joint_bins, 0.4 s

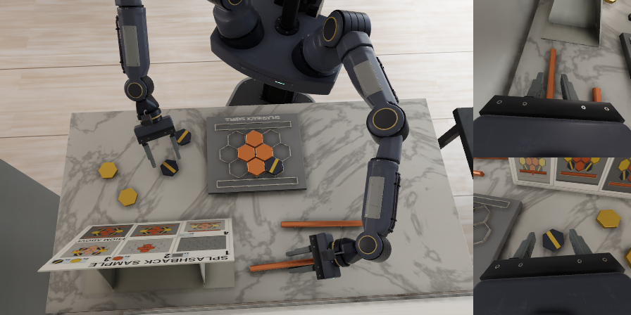R joints 21 43 17 98 50 15 71, 606 -147 52, 54 54 -64, 71 -71 0, 67. L joints 32 74 44 26 -9 70 95, 731 309 54, 40 -67 -62, -86 -52 0, 33. Torso joints 538. Base. Camera 897 208 1091, -34 -15 -93, -41 91 1

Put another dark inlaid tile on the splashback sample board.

136 143 138 124 131 117 116 94 128 128 128 128 128 128 128 78 128 128 128 128
